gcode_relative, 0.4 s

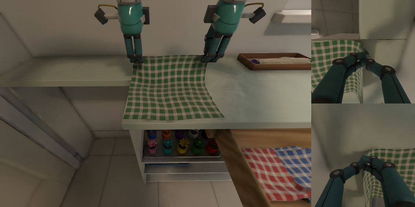R 560 -163 894, 27 -1 -96, -96 1 -27, 0, tips 0 -4 142, 12 4 144, -12 6 145. L 562 57 890, 26 0 -97, 97 -2 26, 0, tips 0 2 142, 12 -2 144, -12 -3 144. Base. Head 0 44. Camera 190 0 1045, 72 0 -69, 0 -100 0

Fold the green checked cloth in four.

T1 G91 G1 X-33.5 Y0.0 Z16.7 A-0.1 B-2.3 C0.0 S0.0
T2 G91 G1 X-34.7 Y-0.3 Z17.6 A0.0 B-1.9 C0.0 S0.0
